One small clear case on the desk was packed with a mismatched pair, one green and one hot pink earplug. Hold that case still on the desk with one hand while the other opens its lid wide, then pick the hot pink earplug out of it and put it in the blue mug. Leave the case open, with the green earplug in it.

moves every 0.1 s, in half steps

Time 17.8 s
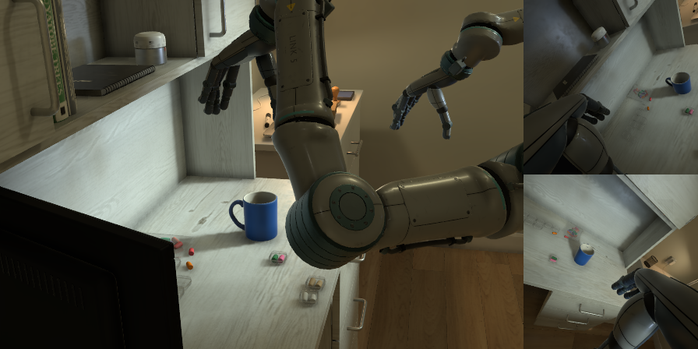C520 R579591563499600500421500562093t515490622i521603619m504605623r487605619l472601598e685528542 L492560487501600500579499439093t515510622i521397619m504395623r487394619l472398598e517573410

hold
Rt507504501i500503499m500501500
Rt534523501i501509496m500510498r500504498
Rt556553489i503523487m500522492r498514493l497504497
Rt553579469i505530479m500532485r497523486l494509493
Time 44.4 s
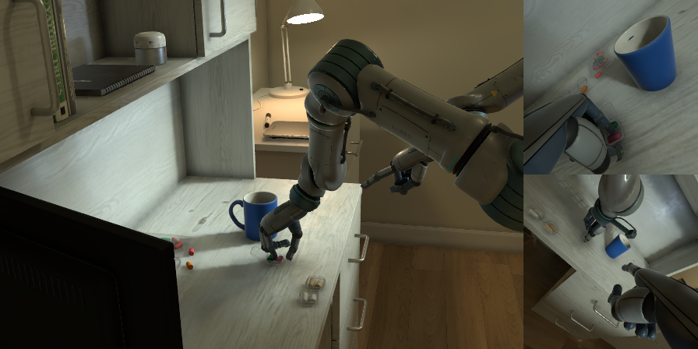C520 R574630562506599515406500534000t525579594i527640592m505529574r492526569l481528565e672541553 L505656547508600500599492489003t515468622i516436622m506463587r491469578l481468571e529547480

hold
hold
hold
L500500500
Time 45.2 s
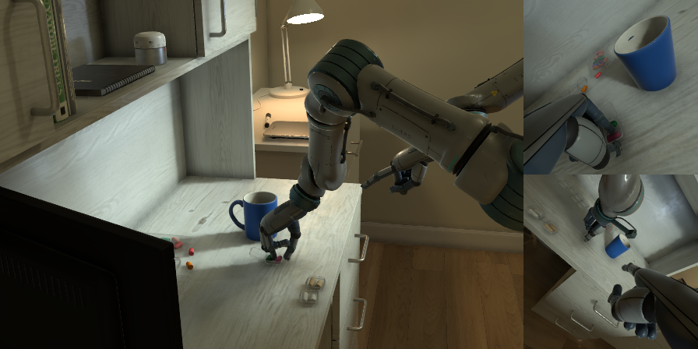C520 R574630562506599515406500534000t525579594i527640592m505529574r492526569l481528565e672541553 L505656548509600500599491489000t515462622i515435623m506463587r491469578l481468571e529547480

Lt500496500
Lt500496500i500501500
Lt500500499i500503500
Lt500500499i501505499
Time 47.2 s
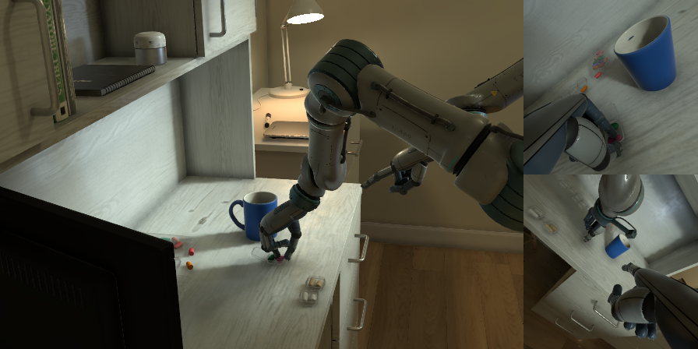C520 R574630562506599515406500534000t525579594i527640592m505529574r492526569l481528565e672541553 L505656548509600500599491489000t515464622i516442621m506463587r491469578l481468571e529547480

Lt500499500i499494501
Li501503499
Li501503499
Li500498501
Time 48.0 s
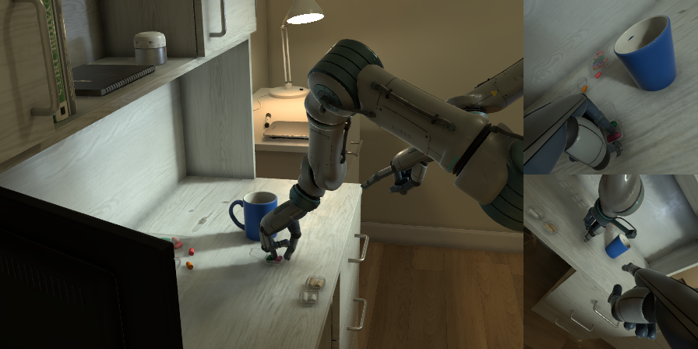C520 R574630562506599515406500534000t525579594i527640592m505529574r492526569l481528565e672541553 L505656548509600500599491489000t515463622i516437622m506463587r491469578l481468571e529547480

Li500505499
hold
Li500497501
Li500497501
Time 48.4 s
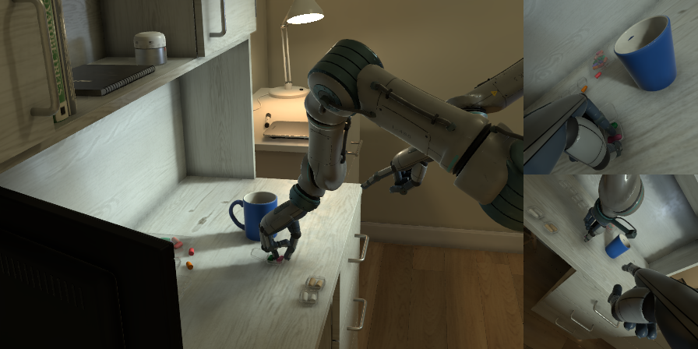C520 R574630562506599515406500534000t525579594i527640592m505529574r492526569l481528565e672541553 L505656548509600500599491489000t515463622i516438622m506463587r491469578l481468571e529547480

Li500501500
Li500504499
hold
Li501504499
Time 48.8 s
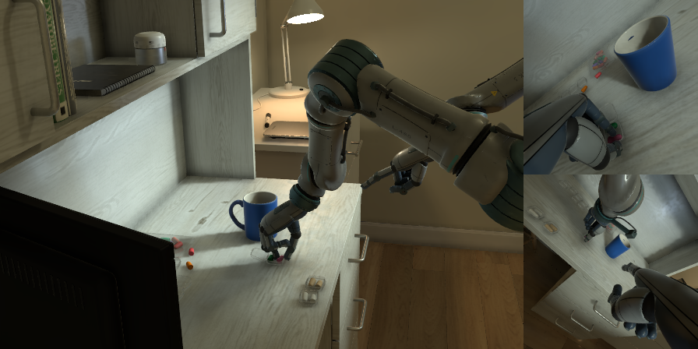C520 R574630562506599515406500534000t525579594i527640592m505529574r492526569l481528565e672541553 L505656548509600500599491489000t515463622i516441622m506463587r491469578l481468571e529547480

Li500497501
Li499495501
Li499496501
Li500503500
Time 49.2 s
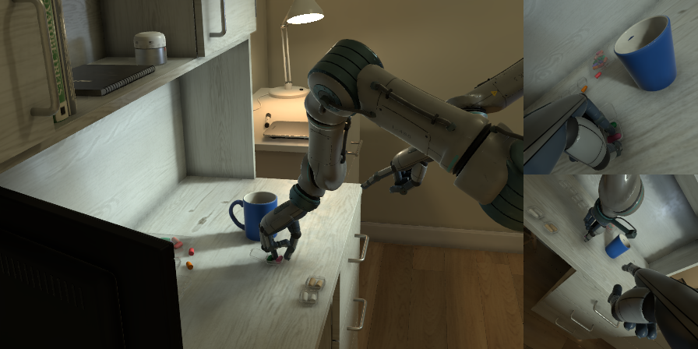C520 R574630562506599515406500534000t525579594i527640592m505529574r492526569l481528565e672541553 L505656548509600500599491489000t515463622i516437622m506463587r491469578l481468571e529547480

hold
Li501505499
Li501505499
hold
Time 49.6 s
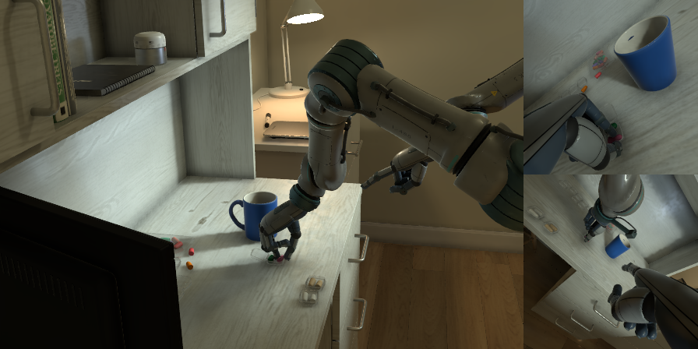C520 R574630562506599515406500534000t525579594i527640592m505529574r492526569l481528565e672541553 L505656548509600500599491489000t515464622i517442621m506463587r491469578l481468571e529547480

hold
Li501504499
Li501504499
Li500504499
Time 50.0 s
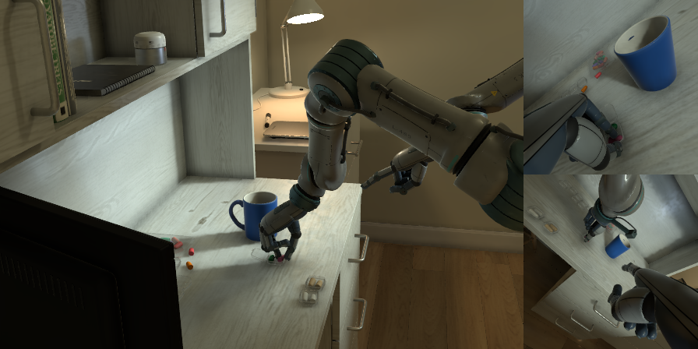C520 R574630562506599515406500534000t525579594i527640592m505529574r492526569l481528565e672541553 L505656548509600500599491489000t515464622i517445621m506463587r491469578l481468571e529547480

hold
Li500504499
Li501504499
Li501504499
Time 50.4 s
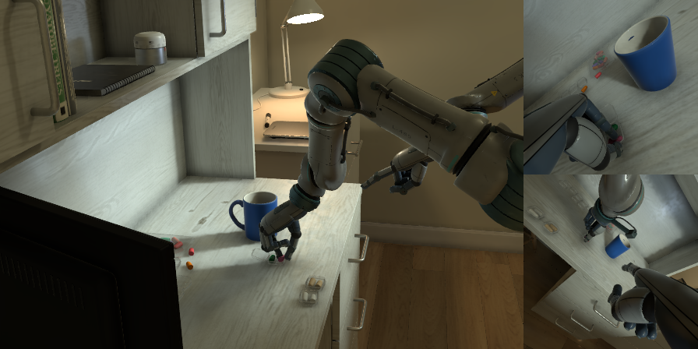C520 R574630562506599515406500534000t525579594i527640592m505529574r492526569l481528565e672541553 L505656548509600500599491489000t515465623i517447620m506463587r491469578l481468571e529547480

Lt500497499i500501500
Lt501491497i501505498m500501498r500501498l501500499
Lt501489496i501507497m500502496r500501496l502501497
Lt501490497m500502496l502501496
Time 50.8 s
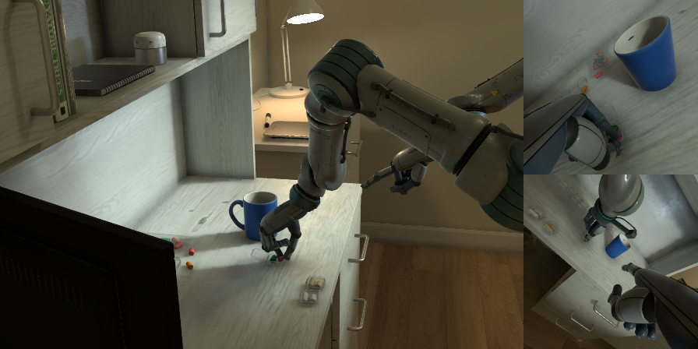C520 R574630562506599515406500534000t525579594i527640592m505529574r492526569l481528565e672541553 L505656548509600500599491489000t515463622i518448620m506465585r492469576l482469569e529547480

Lm500502496r500501496l502501496
Lm500502496r500501496l502501496
Lm500502496r500501496
Lm501501496r500501496l501500497
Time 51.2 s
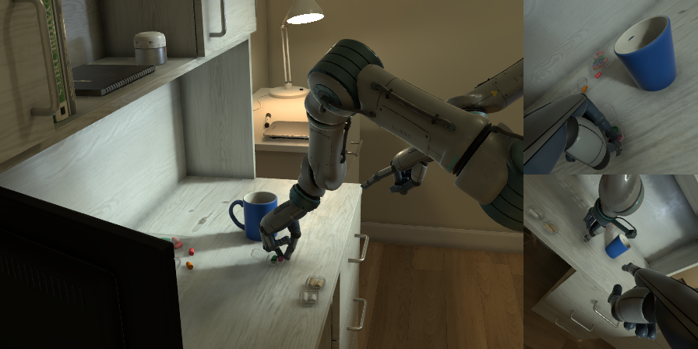C520 R574630562506599515406500534000t525579594i527640592m505529574r492526569l481528565e672541553 L505656548509600500599491489000t515463622i517448620m506467580r492470572l483470564e529547480

Lm501501496r500501496
Lm500501496r500501496
Ll500499499
Lm500500497r500500497l500499499
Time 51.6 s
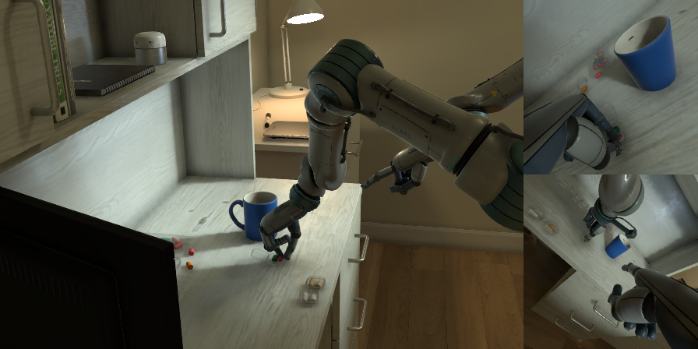C520 R574630562506599515406500534000t525579594i527640592m505529574r492526569l481528565e672541553 L505656548509600500599491489000t515463622i517448619m506468576r492471569l483470561e529547480

L500502500499500496500
L497500500498500484500
L494500500497500475500r500500498l501500500
L494500500497500472500
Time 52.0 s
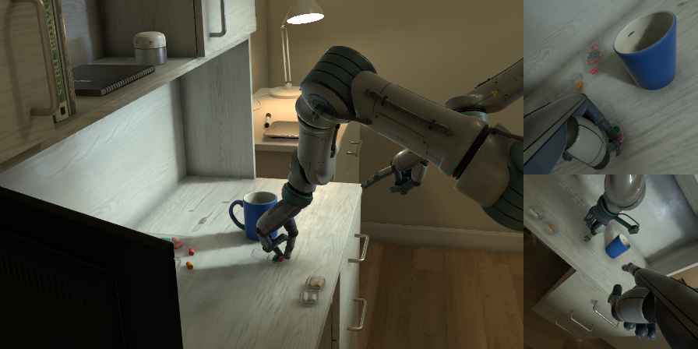C520 R574630562506599515406500534000t525579594i527640592m505529574r492526569l481528565e672541553 L505656547522598498597478490000t515463622i517448620m507467575r492471568l483469560e526549477

L494500500498500473500
L494498500498502473500
L496500501497502475500
L496500501497500475500t501491497i501507498r500499498
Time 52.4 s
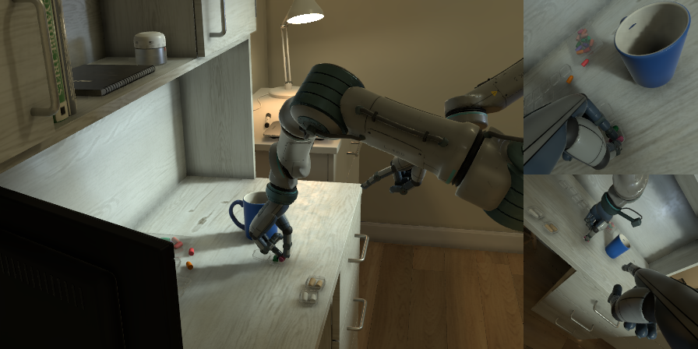C520 R574630562506599515406500534000t525579594i527640592m505529574r492526569l481528565e672541553 L505655548540591496591459490000t515462622i517448620m507467575r492471568l483469560e522554473

L494500500498500479500t501490496i501508497m500500498r500500497l501500499
Lm500500497
L500498500m500500496r499500496l501500498
L503496500
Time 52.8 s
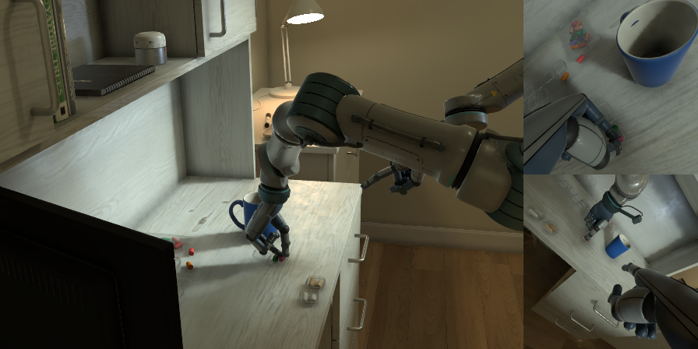C520 R574630562506599515406500534000t525579594i527640592m505529574r492526569l481528565e672541553 L504655547547588495588453490000t515462622i517448620m507467572r492471565l483469558e521557472

L500492500l500500499e497500494
L500488500e497498494
L500486500500500503500r500500498e500494497
L500482500500500506500m500500499
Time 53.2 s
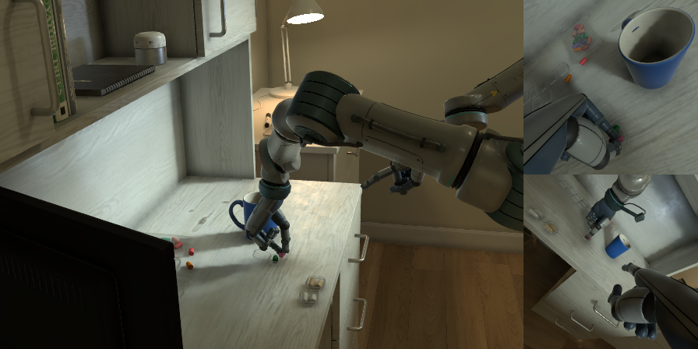C520 R574630562506599515406500534000t525579594i527640592m505529574r492526569l481528565e672541553 L504652547545589495588455490000t515462622i517448620m507467571r492471564l482469557e520556471

L503478500500500508500
L503476500500500514500
L503478500502500516500
hold
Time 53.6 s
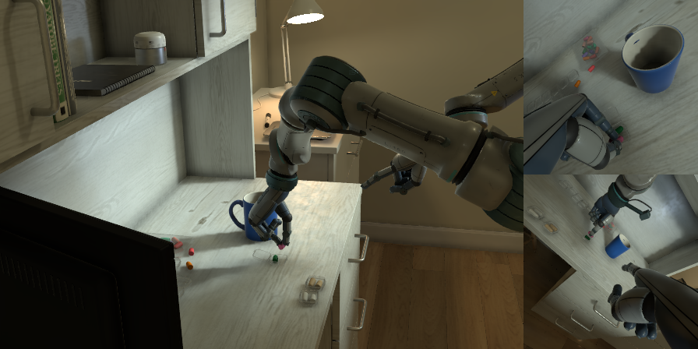C520 R574630562506599515406500534000t525579594i527640592m505529574r492526569l481528565e672541553 L505648548537593496592463490000t515462622i517448620m507467570r492471564l483469557e522551471

hold
hold
hold
hold
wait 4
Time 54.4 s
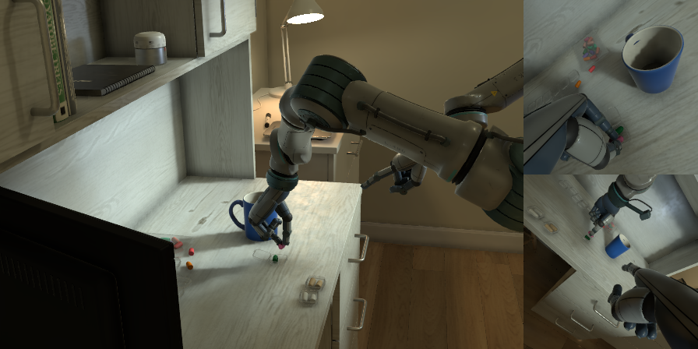C520 R574630562506599515406500534000t525579594i527640592m505529574r492526569l481528565e672541553 L505648548537593496592463490000t515462622i517448620m507467570r492471564l483469557e522551471

hold
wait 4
L499478504501500501500
L497454509501502504500
L495430517503508508500e507474490
